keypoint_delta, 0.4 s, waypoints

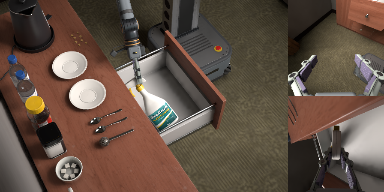R -44 1419 1067, 16 76 -63, -15 65 74, 24. L 744 1324 1490, -28 68 -68, -91 2 40, 106. Camera 1615, -1 82 57, 100 1 0

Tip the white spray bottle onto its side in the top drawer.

R525502487426533534441499502 L500500499
